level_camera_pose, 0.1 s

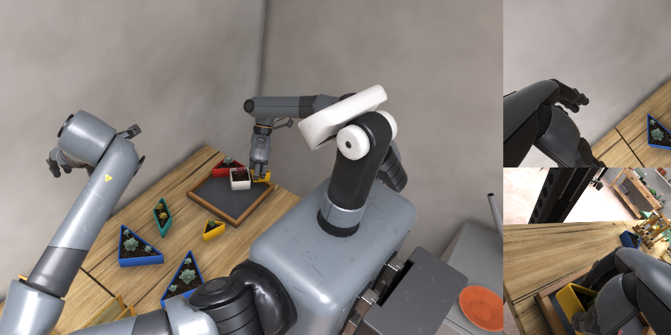R 93 1026 1005, -3 100 2, -16 2 -99, 32, tips 17 21 123, 25 67 124, 6 73 125, -14 43 57. L -307 647 588, 0 100 0, 73 -1 -68, 96, tips 17 13 122, 29 -106 123, 6 -107 125, -18 -107 121. Base. Camera 1117, 4 71 70, 100 -6 0
R523757501497600502484502401032t500500500i500500500m500500500r500500500 L423662397500600500573499432096t500500500i500500500m500500500r500500500 B500500500

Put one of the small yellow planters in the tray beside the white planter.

R522760501497600502484502401018t501518496i500494499m500488497
